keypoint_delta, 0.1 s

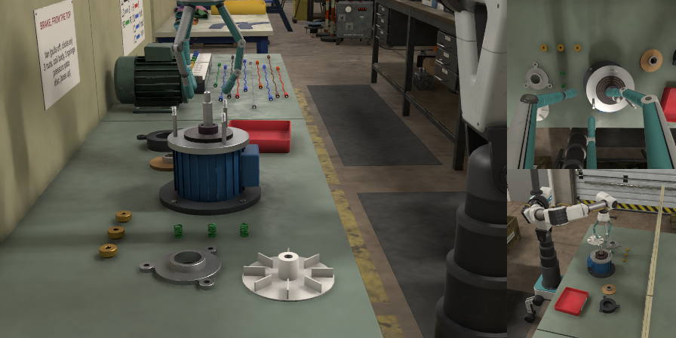R -92 237 1136, -1 100 -1, 49 1 87, 66, tips 0 -40 199, 34 20 199, -34 20 199. Base. Camera 466, 0 32 95, 100 1 0

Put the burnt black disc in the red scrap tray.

R503500551500501502500500502t500501500i500500500m500500500 B500500500
